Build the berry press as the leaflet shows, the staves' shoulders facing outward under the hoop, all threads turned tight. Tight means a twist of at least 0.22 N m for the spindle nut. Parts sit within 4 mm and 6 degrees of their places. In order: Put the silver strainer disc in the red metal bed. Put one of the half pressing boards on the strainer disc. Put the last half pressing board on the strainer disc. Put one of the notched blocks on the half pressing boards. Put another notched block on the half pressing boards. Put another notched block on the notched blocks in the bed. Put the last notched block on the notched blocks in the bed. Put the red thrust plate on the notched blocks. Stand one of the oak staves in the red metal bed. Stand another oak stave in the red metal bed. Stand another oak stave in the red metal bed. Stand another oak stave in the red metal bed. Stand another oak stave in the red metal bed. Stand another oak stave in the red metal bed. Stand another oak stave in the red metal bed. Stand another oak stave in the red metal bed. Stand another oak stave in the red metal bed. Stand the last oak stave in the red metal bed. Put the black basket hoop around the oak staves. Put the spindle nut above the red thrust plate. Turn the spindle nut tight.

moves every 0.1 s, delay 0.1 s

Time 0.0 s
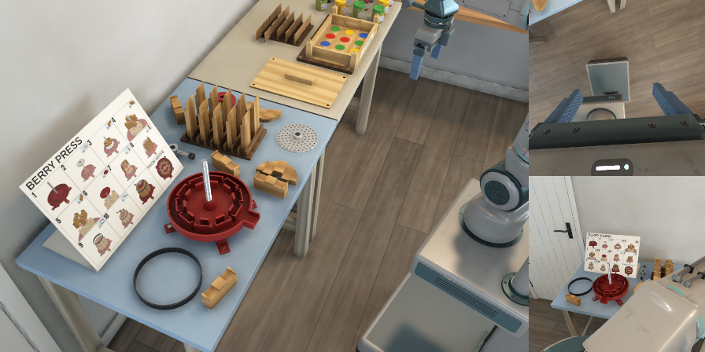C548 R604698530499600500562500578110e652635456

hold
B500500502
B502500508
B504500516
B506500526
R499500500 B507500534
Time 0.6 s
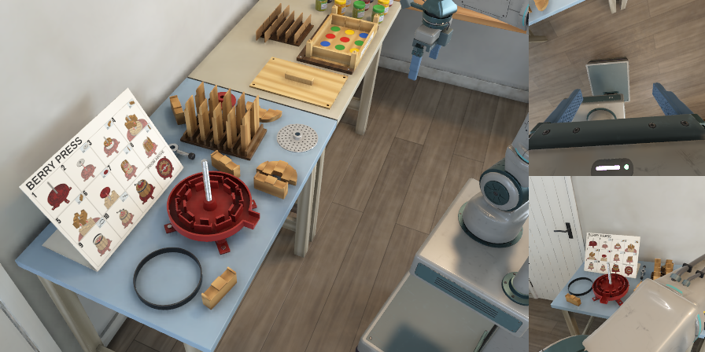C548 R602697529499600500561500579110e651635456

B508500543
B510501550
B512501556
B514501562
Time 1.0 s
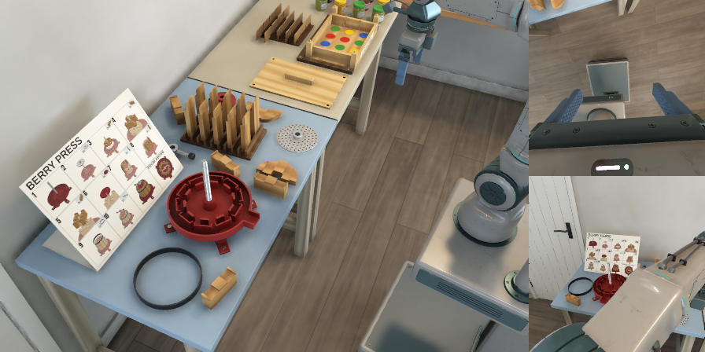C548 R591697524499600500552500586110e648635457

B515501567
R500500499 B516501573
B516501578
B517501582
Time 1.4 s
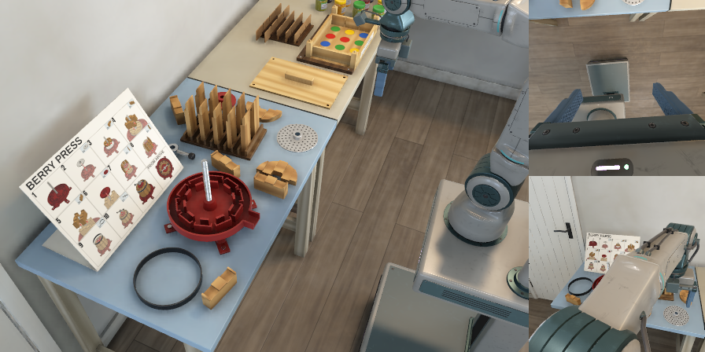C548 R573698513499600500535500594110e641635457

B518502585
B519502588
R499500500 B519502589
B519502589
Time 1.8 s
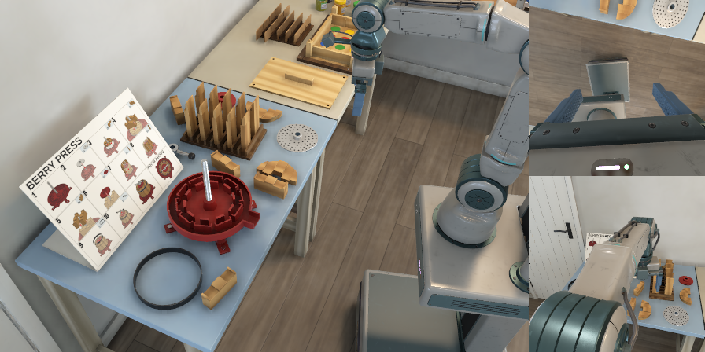C548 R554698493499600500512500599110e633635456

B519502589
B519502588
B518502586
B518502583
